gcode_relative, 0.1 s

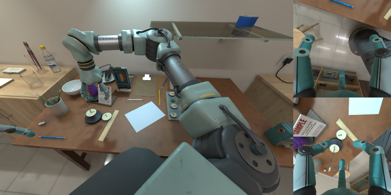R 546 -145 187, -1 -1 -100, -78 62 0, 65, tips 0 -41 147, 35 20 147, -36 20 146. L 480 200 210, 0 0 -100, 0 -100 0, 142, tips 0 82 147, 71 -41 147, -71 -41 147. Base. Head -41 43. Camera 89 -54 549, 55 -48 -69, -66 -75 0

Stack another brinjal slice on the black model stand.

T1 G91 G1 X0.5 Y0.5 Z-16.0 A-0.2 B0.4 C4.0 S65.6
